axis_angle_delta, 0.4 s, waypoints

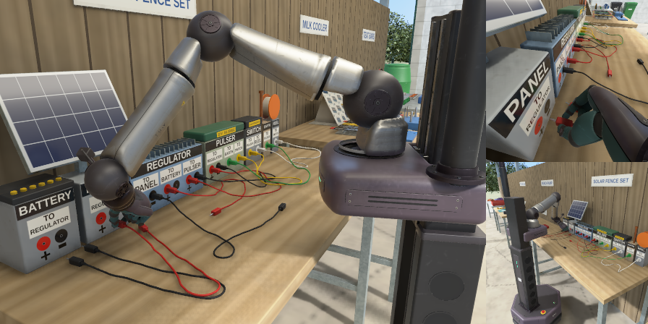R 616 44 45, 52 -23 -82, -41 -91 0, 2, tips 16 35 124, 16 59 125, 7 45 64, -10 41 57, -21 41 51. Base. Camera 174 799 425, 18 -94 -27, -98 -19 0

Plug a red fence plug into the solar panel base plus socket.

position: 0.1 1.7 1.2; rotation: 0.00 0.01 1.00 3.2; gripper: 0.1; thumb: 0.0 0.9 -0.3; index: 0.1 -0.9 -0.3; middle: 0.0 0.0 -0.1; ring: 0.0 0.1 -0.1; little: 0.0 0.1 0.0
base: 0.0 0.0 0.0
